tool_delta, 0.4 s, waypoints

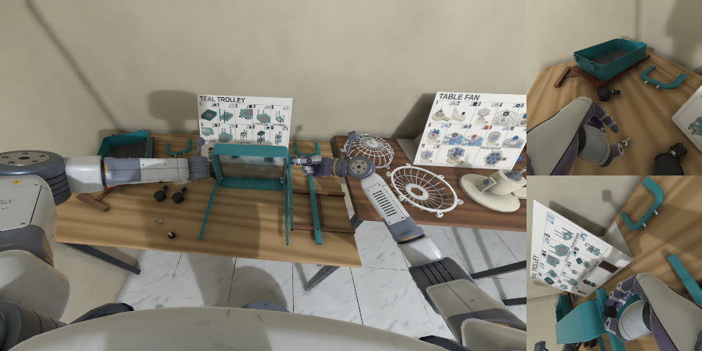R 115 459 468, -100 1 8, 6 71 71, 14, tips 16 32 124, 24 60 125, 6 61 125, -10 43 56, -22 42 51. L -302 564 487, 3 88 46, 100 2 -10, 7, tips 15 -31 124, 15 -63 126, 6 -43 74, -10 -40 66, -21 -39 59. Base. Head 5 49. Camera 618, 0 76 65, 100 0 0

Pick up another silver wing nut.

R500499501500500500487t501513496i499496499m500495499r500500500l501499501 L482501535500500500501t500500500i500500500m500500500r500500501l500499500 E500500
